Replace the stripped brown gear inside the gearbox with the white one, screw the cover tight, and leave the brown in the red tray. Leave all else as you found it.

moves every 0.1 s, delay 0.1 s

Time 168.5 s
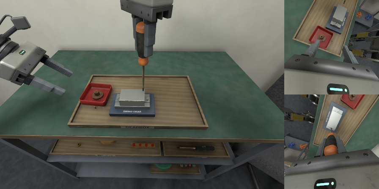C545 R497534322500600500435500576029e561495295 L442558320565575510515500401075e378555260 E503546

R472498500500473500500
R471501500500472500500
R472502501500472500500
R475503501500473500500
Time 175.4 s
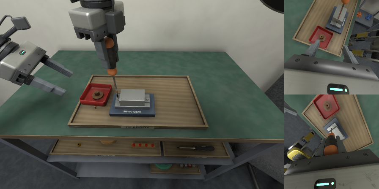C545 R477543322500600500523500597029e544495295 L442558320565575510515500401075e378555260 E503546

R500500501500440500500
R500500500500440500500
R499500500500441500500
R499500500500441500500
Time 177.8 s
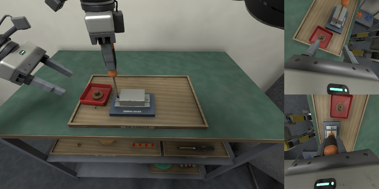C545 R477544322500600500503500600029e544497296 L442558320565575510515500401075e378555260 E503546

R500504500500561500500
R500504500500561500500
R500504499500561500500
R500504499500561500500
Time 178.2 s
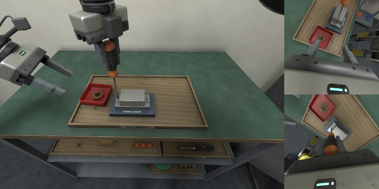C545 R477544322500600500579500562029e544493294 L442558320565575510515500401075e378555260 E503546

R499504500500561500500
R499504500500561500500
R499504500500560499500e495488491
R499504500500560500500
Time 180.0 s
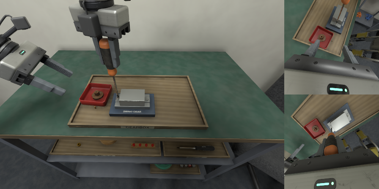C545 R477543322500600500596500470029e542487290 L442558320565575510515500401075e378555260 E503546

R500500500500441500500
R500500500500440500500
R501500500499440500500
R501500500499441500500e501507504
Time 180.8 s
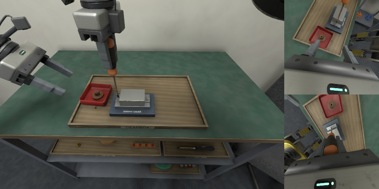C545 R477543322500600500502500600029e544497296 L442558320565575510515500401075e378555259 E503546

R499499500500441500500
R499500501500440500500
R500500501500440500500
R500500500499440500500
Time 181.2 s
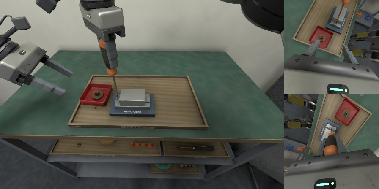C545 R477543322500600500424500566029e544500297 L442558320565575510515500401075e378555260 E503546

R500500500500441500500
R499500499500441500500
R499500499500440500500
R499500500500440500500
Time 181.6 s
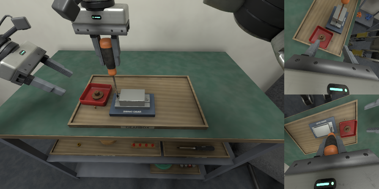C545 R477543322500600500400500495029e543503298 L442558320565575510515500401075e378555260 E503546

R499501500500444500500
R500504500500465499500
R500507499500491499500
R500506500500522500500
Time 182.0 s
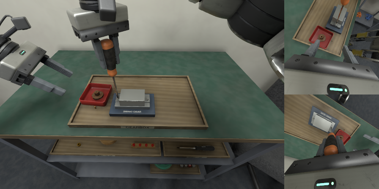C545 R477544322500600500422500437029e543505299 L442558320565575510515500401075e378555260 E503546

R501504500500546500500e503493498
R501504501500558500500e503493498
R501504501500560500500
R501504500500561500500
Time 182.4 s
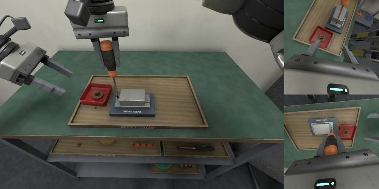C545 R477544322500600500400500497029e543503298 L442558320565575510515500401075e378555260 E503546

R501504500500561500500
R500504500500561500500
R500504500500561500500
R500504500500561500500
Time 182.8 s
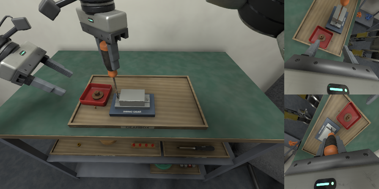C545 R477544322500600500433500574029e544501298 L442558320565575510515500401075e378555260 E503546

R501504500500560500500
R501504500500560500500e501491496
R500504500500561500500e501490495
R500504500500561500500e499491496
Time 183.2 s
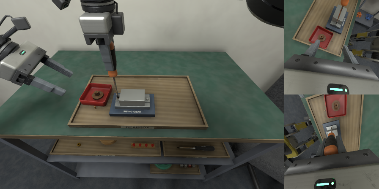C545 R477544322500600500525500597029e544497296 L442558320565575510515500401075e378555260 E503546

R500504500500561500500e499492496
R500504500500561500500e499491496
R500504500500561500500e498491496
R499504500500560500500e497490495
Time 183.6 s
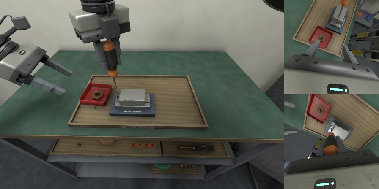C545 R477544322500600500585500553029e544494294 L442558320565575510515500401075e378555260 E503546

R499504500500560500500
R499504500500561500500
R499504500500561500500
R499504500500561500500
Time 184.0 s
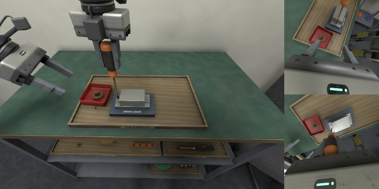C545 R477544322500600500591500459029e542488291 L442558320565575510515500401075e378555260 E503546

R499504500500557500500
R499504500500536500500
R500504500500514500500
hold
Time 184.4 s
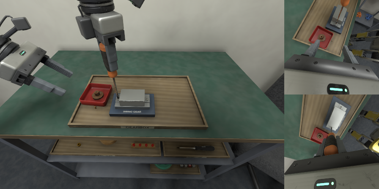C545 R477545322500600501558500418029e541486289 L442558320565575510515500401075e378555260 E503546

hold
hold
R500503501
R500499501
R500496500500497500500
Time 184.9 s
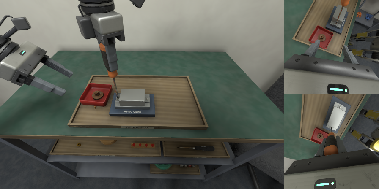C545 R477544322500600500557500418029e541486289 L442558320565575510515500401075e378555260 E503546

R500495500500477500500
R500496500500454500500
R501499500500443500500
R501500500500441500500
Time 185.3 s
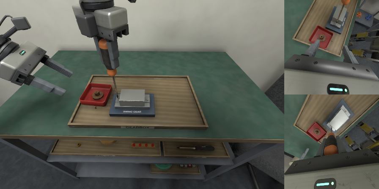C545 R477543322500600500587500451029e542487290 L442558320565575510515500401075e378555259 E503546

R501500500500441500500
R500500501500441500500
R500500501500441500500e501508504
R500500500500440500500
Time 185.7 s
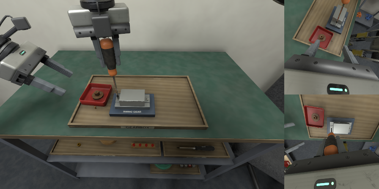C545 R477543322500600500590500544029e543493294 L442558320565575510515500401075e378555259 E503546

R500500500500440500500
R500500500500441500500
R500500501500441500500
R500500501500440500500
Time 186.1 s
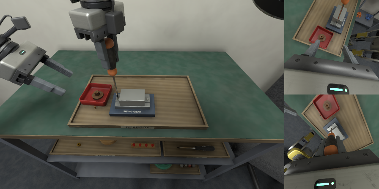C545 R477543322500600500534500594029e544496295 L442558320565575510515500401075e378555260 E503546

R500500501500440500500
R500500500500440500500
R500500500500441500500
R499500500500441500500
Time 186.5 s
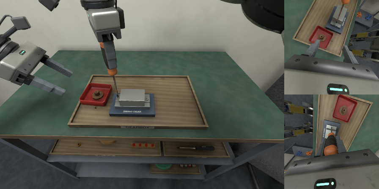C545 R477543322500600500449500586029e544500297 L442558320565575510515500401075e378555260 E503546

R499500500500440500500
R499500500500440500500
R500500500500441500500
R500500499500441499500e500502500
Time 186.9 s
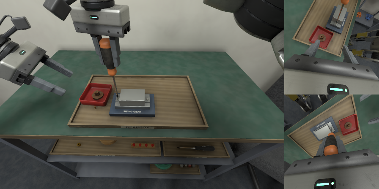C545 R477543322500600500401500517029e544503298 L442558320565575510515500401075e378555260 E503546

R499500499500440499500
R499500499500444500500
R500504500500464500500
R501508501500490500500
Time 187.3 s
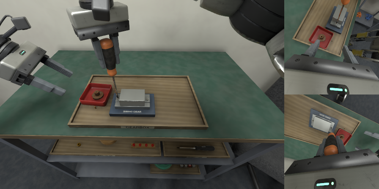C545 R477544322500600500422500438029e543505299 L442558320565575510515500401075e378555260 E503546

R500507500500522500500
R500504500500547500500
R500504501500558500500
R500504501499560500500
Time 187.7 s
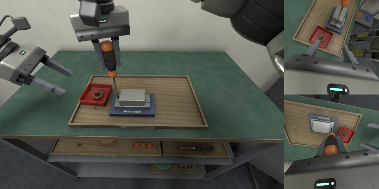C545 R477544322500600500401500486029e543504299 L442558320565575510515500401075e378555260 E503546

R500504501500561500500
R500504500500561500500
R501504500500561500500
R500504500500560500500
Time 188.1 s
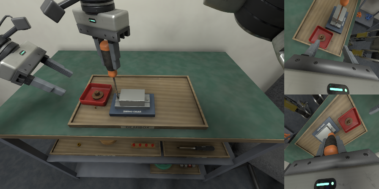C545 R477544322500600500426500567029e544502298 L442558320565575510515500401075e378555260 E503546

R500504500500560500500e501491497
R500504500500561500500
R500504500500561500500
R500504500500561500500
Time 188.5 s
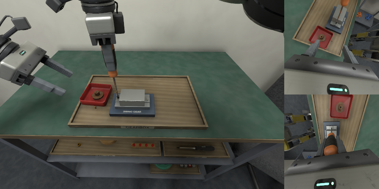C545 R477545322500600500492500600029e544499297 L442558320565575510515500401075e378555260 E503546

R500504499500561500500
R500504499500561500500
R500504500500561500500
R500504500500560500500
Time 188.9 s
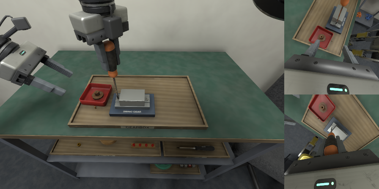C545 R477545322500600500579500562029e544495295 L442558320565575510515500401075e378555260 E503546

R499504500500560499500
R499504500500561499500e496489493
R499504500500561500500e496488493
R500504500500561500500e497489493
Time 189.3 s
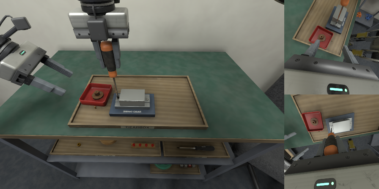C545 R477545322500600500598500480029e543490292 L442558320565575510515500401075e378555260 E503546

R499504500500561500500e495489493
R499504500500556499500
R499504500500536499500
R500504500500515500500
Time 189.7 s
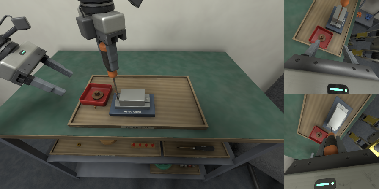C545 R477545322500600500562500421029e542487290 L442558320565575510515500401075e378555260 E503546

hold
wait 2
R500503500
R500499500
R500495500500496500500
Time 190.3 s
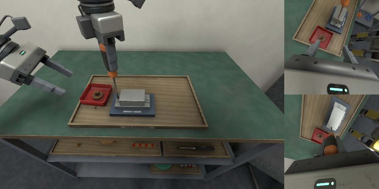C545 R477545322500600500557500418029e541486290 L442558320565575510515500401075e378555260 E503546

R500495500500476500500
R500497500500454500500
R501500500500443500500
R501500500500441500500
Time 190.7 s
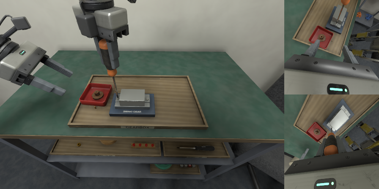C545 R477543322500600500592500460029e543489291 L442558320565575510515500401075e378555259 E503546

R501500500500441500500
R500500500500441500500
R500500501500441500500
R500500500500440500500
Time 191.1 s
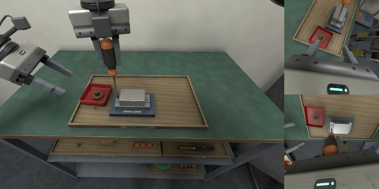C545 R477543322500600500590500544029e544494294 L442558320565575510515500401075e378555260 E503546

R500500500500440500500
R500500500500441500500
R500500501500441500500
R500499501500440500500
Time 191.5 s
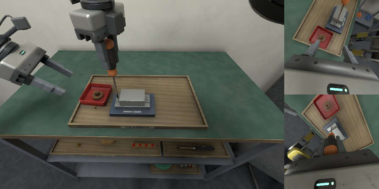C545 R477543322500600500534500594029e544497296 L442558320565575510515500401075e378555260 E503546

R500500501500440500500e499505502
R500500500500441500500
R500500500500441500500
R499500500500440500500
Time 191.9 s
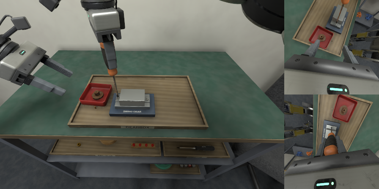C545 R477543322500600500441500581029e544500297 L442558320565575510515500401075e378555260 E503546

R499500500500440500500
R499500500500440500500
R499500500500440500500
R499500499500441499500
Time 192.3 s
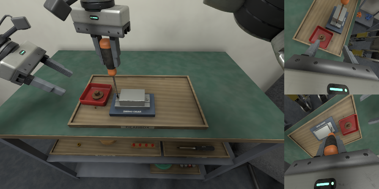C545 R477543322500600500400500506029e543503298 L442558320565575510515500401075e378555260 E503546

R500500499500441500500
R500500500500444500500
R500504500500464500500
R499508500500491500500
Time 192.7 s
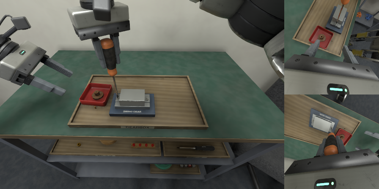C545 R477543322500600500420500440029e543505299 L442558320565575510515500401075e378555260 E503546

R500506500500522500500
R501504501500546500500
R501504501500558500500
R501504501500561500500
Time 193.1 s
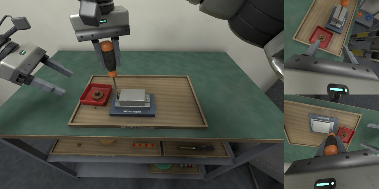C545 R477545322500600500403500475029e543506299 L442558320565575510515500401075e378555260 E503546

R500504500500561500500e502493498
R500504500500560500500
R500504500500560500500
R501504500500561500500
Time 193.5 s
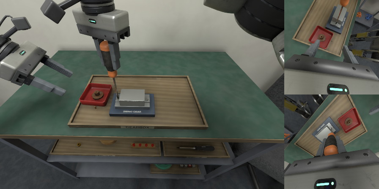C545 R477545322500600500418500558029e544503298 L442558320565575510515500401075e378555260 E503546

R501504500500561500500
R501504500500561500500
R500504500500561500500
R500504500500561500500
